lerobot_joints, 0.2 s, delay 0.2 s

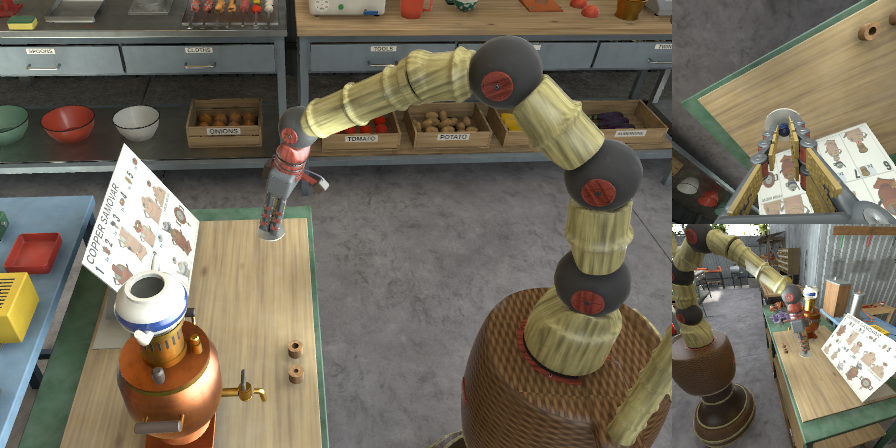R joints 21 13 31 81 2 41 -8, 661 -233 202, 24 -7 -97, 25 97 -1, 16. Torso joints 151. Camera 458 771 1072, 4 -76 -65, -100 -8 3
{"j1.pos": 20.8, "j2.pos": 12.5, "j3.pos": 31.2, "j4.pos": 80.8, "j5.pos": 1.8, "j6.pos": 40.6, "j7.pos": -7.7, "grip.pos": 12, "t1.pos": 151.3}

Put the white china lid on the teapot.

{"j1.pos": 14.5, "j2.pos": 10.2, "j3.pos": 27.4, "j4.pos": 79.2, "j5.pos": 1.4, "j6.pos": 48.4, "j7.pos": -5.4, "grip.pos": 0, "t1.pos": 151.3}
